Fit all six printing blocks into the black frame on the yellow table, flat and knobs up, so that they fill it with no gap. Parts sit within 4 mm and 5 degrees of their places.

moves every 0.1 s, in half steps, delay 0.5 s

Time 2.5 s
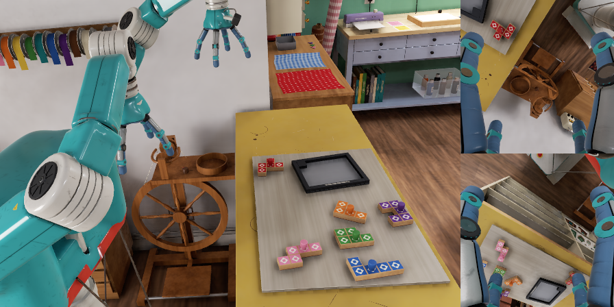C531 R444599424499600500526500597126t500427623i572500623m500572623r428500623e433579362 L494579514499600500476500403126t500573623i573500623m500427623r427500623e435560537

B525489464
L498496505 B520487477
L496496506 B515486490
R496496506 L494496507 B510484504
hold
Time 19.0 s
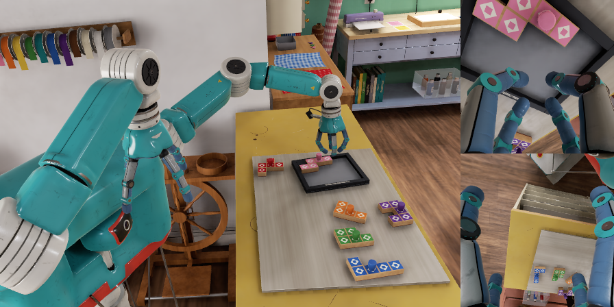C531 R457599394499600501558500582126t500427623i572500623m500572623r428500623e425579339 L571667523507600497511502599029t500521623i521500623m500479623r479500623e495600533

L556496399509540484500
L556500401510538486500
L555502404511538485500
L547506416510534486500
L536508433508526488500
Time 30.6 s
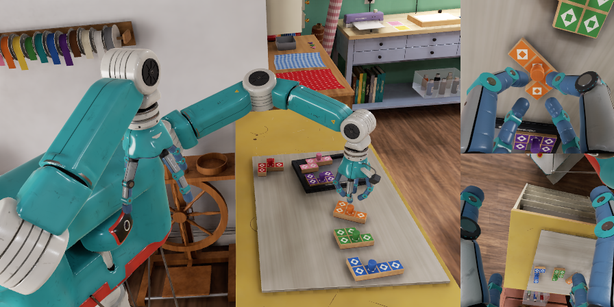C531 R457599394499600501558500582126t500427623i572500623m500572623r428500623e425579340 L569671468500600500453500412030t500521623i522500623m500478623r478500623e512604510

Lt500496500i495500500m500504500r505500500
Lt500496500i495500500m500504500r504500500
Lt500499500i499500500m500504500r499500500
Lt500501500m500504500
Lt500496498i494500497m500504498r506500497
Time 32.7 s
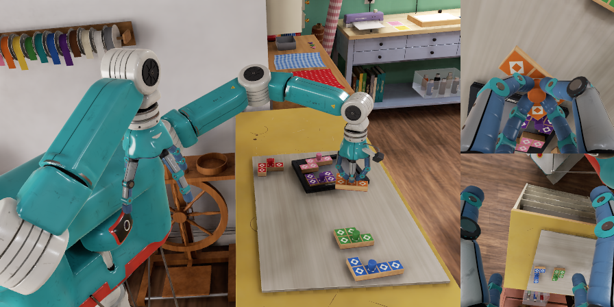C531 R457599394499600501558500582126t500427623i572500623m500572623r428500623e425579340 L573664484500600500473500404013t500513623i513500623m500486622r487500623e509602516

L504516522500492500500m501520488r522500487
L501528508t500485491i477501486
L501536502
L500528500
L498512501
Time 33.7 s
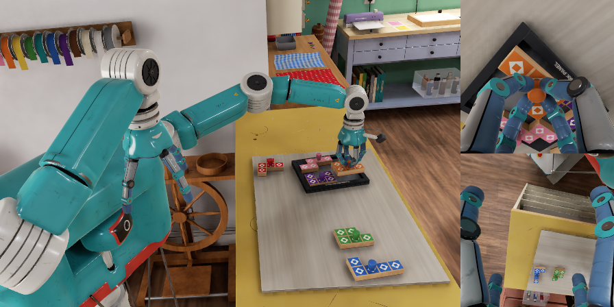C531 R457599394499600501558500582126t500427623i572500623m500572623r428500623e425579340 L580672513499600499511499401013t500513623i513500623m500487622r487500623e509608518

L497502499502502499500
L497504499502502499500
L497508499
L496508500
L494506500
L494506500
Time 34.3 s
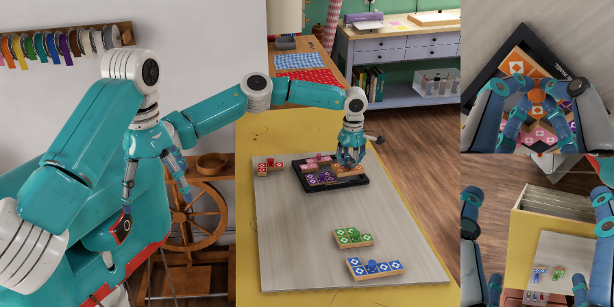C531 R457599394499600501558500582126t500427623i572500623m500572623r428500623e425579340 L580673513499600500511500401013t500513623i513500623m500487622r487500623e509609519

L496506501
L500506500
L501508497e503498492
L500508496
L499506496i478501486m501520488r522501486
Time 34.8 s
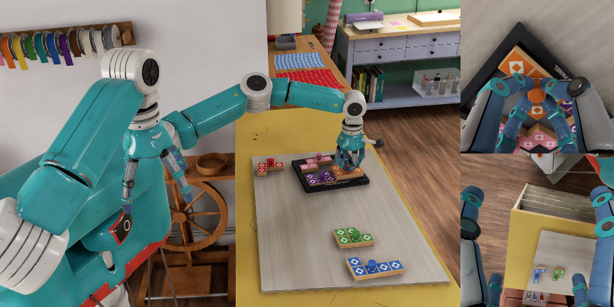C531 R457599394499600501558500582126t500427623i572500623m500572623r428500623e425579340 L579676512500600500510500401013t500513622i513500623m500487622r487500623e509609519

L497504499i478501487m501520488r522501486
L500502500i478501487m501520488r522501486
Li478501486m501520488r522501486
Li478501486m501520488r522501486
Li478501486m502520488r522501486
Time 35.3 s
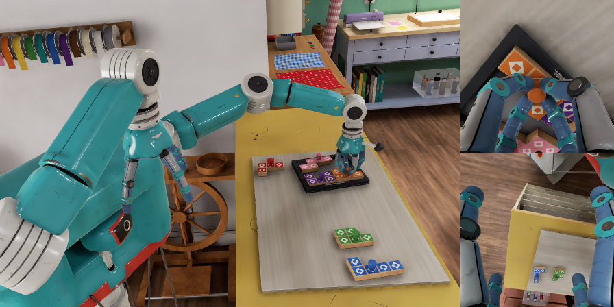C531 R457599394499600501558500582126t500427623i572500623m500572623r428500623e425579340 L579678512500600500510500401013t500513623i513500623m500487622r487500623e509609518

L498498501i478501487m502520488r522501486
Li478501487m502520488r522501486
Li478501487m502520488r522501486
Lt500490494i484501491m501515492r516501491
Lt500497499i495500498m500504498r505500498
Lt500501500i501500500m500499500r499500500
Lt500502500i502500500m500498500r498500500
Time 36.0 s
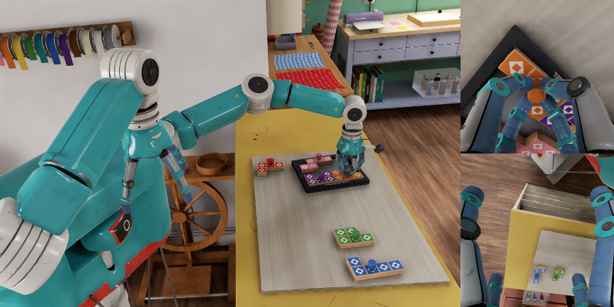C531 R457599394499600501558500582126t500427623i572500623m500572623r428500623e425579339 L579679512500600500510500401014t500514623i514500623m500486623r487500623e509609518

Lt500503500i503500500m500497500r497500500
Lt500503500
Lr498500500
Lt500502500i502500500r497500500
L498492501m500499500
L498476501t500501500
L499458498t500503500i503500500m500496500r497500500
L497450486t500503500i503500500r497500500
L492454469
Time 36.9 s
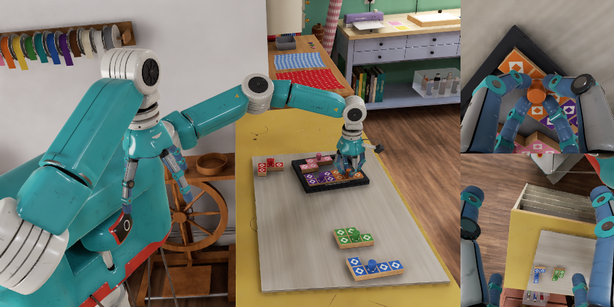C531 R457599394499600501558500582126t500427623i572500623m500572623r428500623e425579340 L579679511499600500510500401022t500518623i518500623m500482623r483500623e509609518

L487464443498502501500
L483474423497502499500
L478482403
L476490393
L477494389497502499500
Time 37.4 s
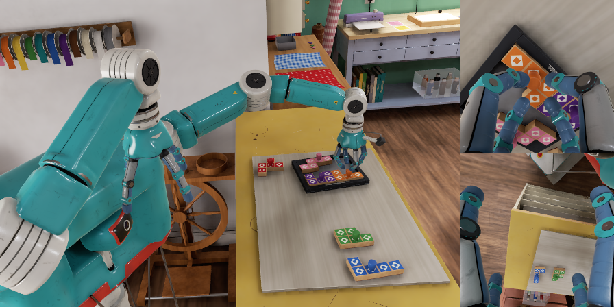C531 R457599394499600501558500582126t500427623i572500623m500572623r428500623e425579340 L579671509500600500511500401028t500521623i521500623m500479623r479500623e508607519

L477496389
L475496390497502499500e518490459
L475498390497502499500e520490452
L475500390e520494447
L476502393498502501500
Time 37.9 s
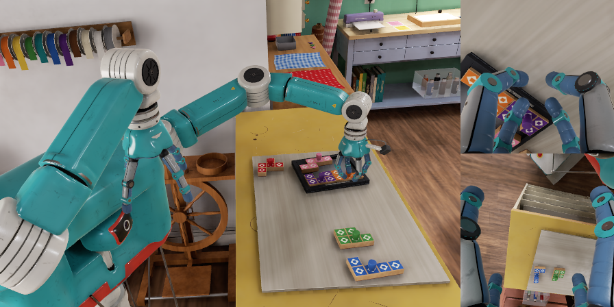C531 R457599394499600501558500582126t500427623i572500623m500572623r428500623e425579340 L574667483501600499509499400029t500521623i521500623m500478623r479500623e509603515

L480504409496502500500
L484506431
L488508457
L494504479
L497500493
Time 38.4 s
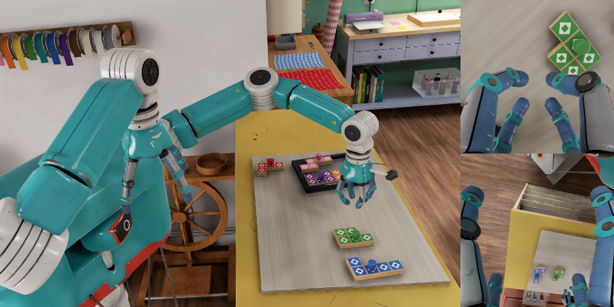C531 R457599394499600501558500582126t500427623i572500623m500572623r428500623e425579339 L568667453501600497507497400029t500521623i521500623m500478623r479500623e514601502

L497498499500502500500
L498498501
hold
L499502503
L499522503
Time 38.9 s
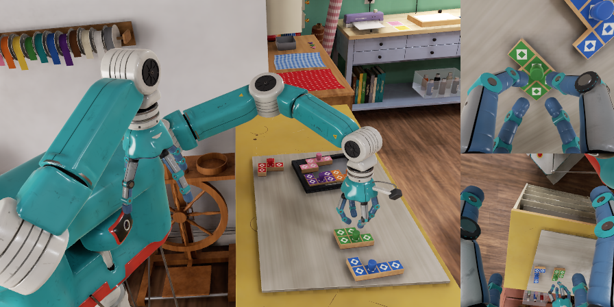C531 R457599394499600501558500582126t500427623i572500623m500572623r428500623e425579339 L566669442501600496507496400029t500521623i521500623m500478623r479500623e516602496

L501542502
L500546500
L500538500t500496500i494500500m500504500r505500500
L498524501
L499512503t500496500m500504500r505500500
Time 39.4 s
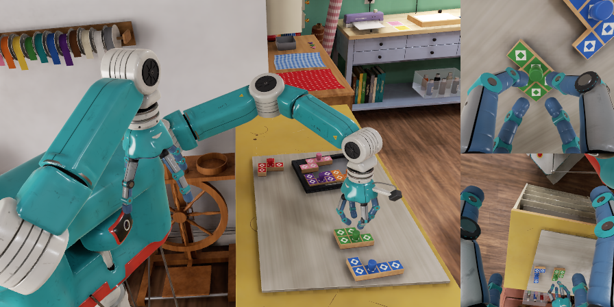C531 R457599394499600501558500582126t500427623i572500623m500572623r428500623e425579339 L566671442501600496506496400029t500521623i521500623m500478623r479500623e517603496

Lt500496500i494500499m500504500r505500500
L498498501t500496500i494500500m500504500r505500500
Lt500496500i495500500m500504500r505500500
Lt500501500i500500499m500505500r500500499
Li500500499m500505500r500500499
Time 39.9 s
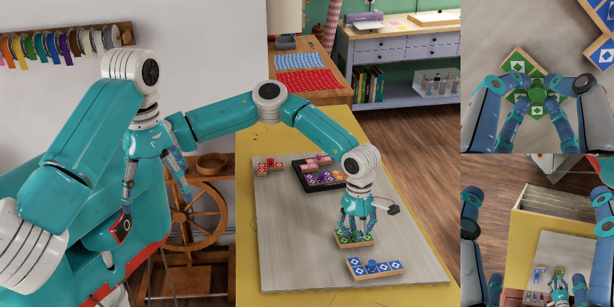C531 R457599394499600501558500582126t500427623i572500623m500572623r428500623e425579339 L566680442501600496506496400023t500518623i517500624m500481623r482500623e518607495

Lt500495498i491500496m500505497r509500496
L498494501t500487495i482500492m500512493r517500492
L498486501t500482491i476500486m500519488r524500487
L498470501t500483490i476500485m500520487r524500485
L498450501
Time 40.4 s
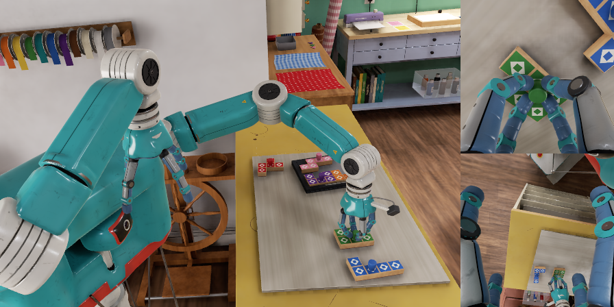C531 R457599394499600501558500582126t500427623i572500623m500572623r428500623e425579339 L566681442501600496506496400017t500516623i515500624m500486624r484500623e518607495

L500434504500498500500m500519488
L501434519500492500500i477501486r524501486
L504446537500482500500i477501486r524501486e486472525
L510466565500468500500
L513482589500454500500
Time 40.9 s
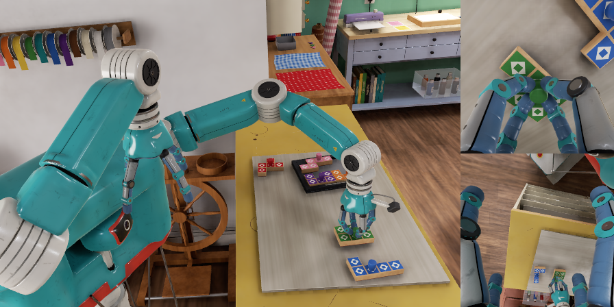C531 R457599394499600501558500582126t500427623i572500623m500572623r428500623e425579339 L566677442501600496506496400013t500514623i512500623m500488622r486500623e517606495

L515492612501444502500
L517496622501438502500
L517498624500436500500i477501486r524501485
L517498628500436500500i477501486r524501485
L516496627500436500500i477502486r524502485
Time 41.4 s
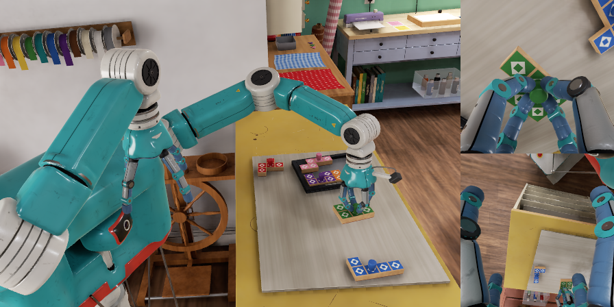C531 R457599394499600501558500582126t500427623i572500623m500572623r428500623e425579339 L568664455503600496529496404013t500514623i512500623m500488622r486500623e513599505

L514496627501436502500i477502486r524502485
L514496625501438502500i477502486r524502485
L514498625502438499500i477502486r524502485
L514498627502436499500i477502486r524502485
L513498624501438502500i477502486r524502485e498506501
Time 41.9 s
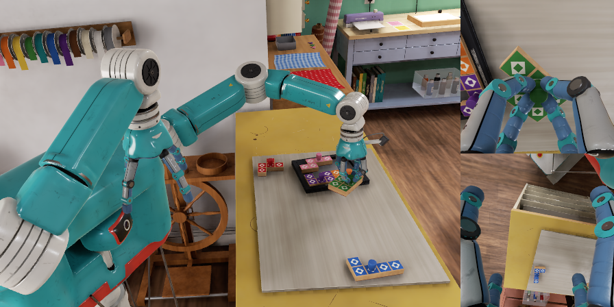C531 R457599394499600501558500582126t500427623i572500623m500572623r428500623e425579339 L573664488504600498577496437013t500514623i512500623m500488622r486500623e506600520

L510502603501448502500i478502486m499518488r524502485
L508504576502462499500i478502486m499518488r524502485
L504512550502474499500i478502486m499518488r524502485
L501518525500488500500i478502486r524502485
L499530509500496500500i478503486m499518489r524503485
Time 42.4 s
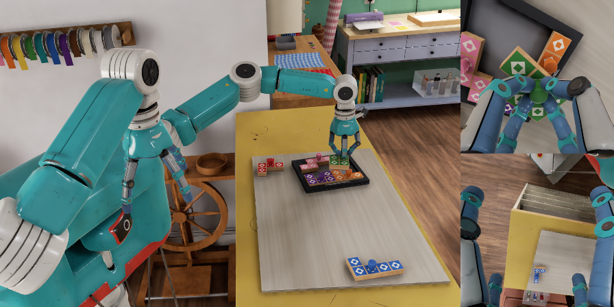C531 R457599394499600501558500582126t500427623i572500623m500572623r428500623e425579339 L576664522503600501600497491013t500514623i512500623m500488622r486500623e503602525

L501536502i478503486m499518489r524503485
L500526500i478503486m499518489r524503485
L498510501t500483490i478503487m499518489r524503486
L498500501i478503487m499518489r524503486
Li478503486m499518489r524503485
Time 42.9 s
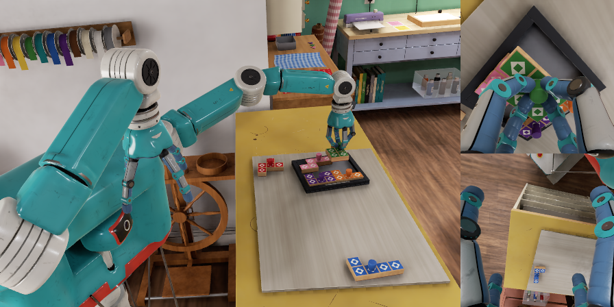C531 R457599394499600501558500582126t500427623i572500623m500572623r428500623e425579340 L577668534503600502599497512013t500514623i512500623m500488622r486500623e504605524

Li478503486m499518489r524503485
Li478503486m499518489r524503485
L497498499499500498500i478503487m499518489r524503486
L496500500499498496500i478503487m499518489r524503486
L496500501498498494500i478504487m499518489r524503485
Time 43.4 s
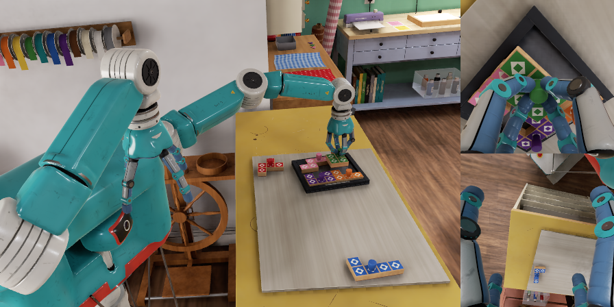C531 R457599394499600501558500582126t500427623i572500623m500572623r428500623e425579340 L578673534503600502599497512013t500514623i512500623m500488622r486500623e505607524

L496504501i478504486m499518489r524504485
L497506499499500498500i478504486m499518489r524504485
L499506498i478504486m499518489r524504485
L498506501i478504487m499518490r524504486
L498506501i478504487m499518490r524504486
L497508499i478504487m499518490r524504486
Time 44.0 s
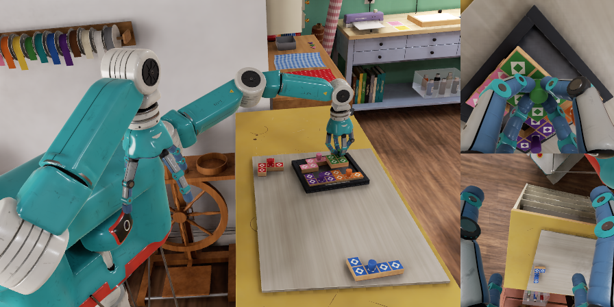C531 R457599394499600501558500582126t500427623i572500623m500572623r428500623e425579340 L577674534505600501599495513013t500514623i512500623m500488622r486500623e504606526

L497508499i478504487m499518489r524504485
L496508501i478504487m499518489r524504485
L494508502i478504487m499518489r524504485
L496506501i478504487m499518489r524504485
L497504503i478504487m498518489r524504485
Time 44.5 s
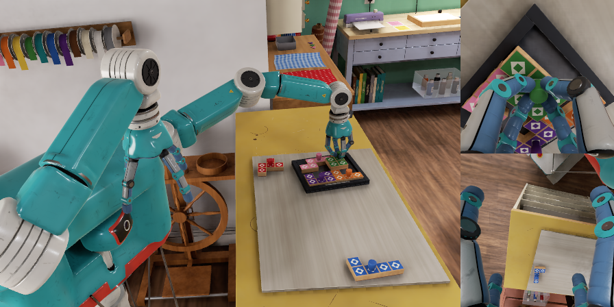C531 R457599394499600501558500582126t500427623i572500623m500572623r428500623e425579340 L577676534506600501599494513013t500514623i512500623m500488622r486500623e503607526

Li478504487m498518489r524504485
L498498501t500483489i478504487m498517489r524504485
Li478504487m498517489r524504485
Li479504487m498517489r524504485
Li479504487m498517490r524504485
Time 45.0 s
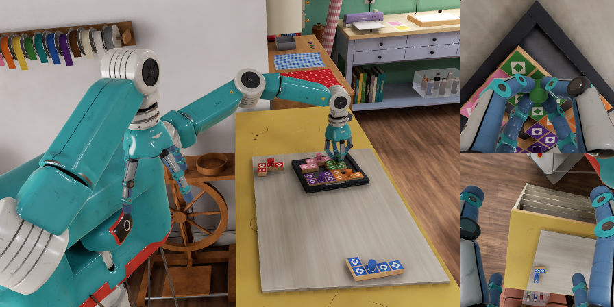C531 R457599394499600501558500582126t500427623i572500623m500572623r428500623e425579340 L576679534506600501599494513013t500514623i512500623m500488622r486500623e503608527

Lt500488494i485503492m499511494r516502491
Lt500497499i496501499m500503499r504501499
Lt500501500i501500500m500499500r499500500
Lt500502500i502500500m500498500r498500500
Lt500503499i503500499m500497499r497500499
Lt500503499i503500499m500497499r497500499
Lm500497500
Lt500501500i504500500r498500500
L499492503m500498501
L499474503
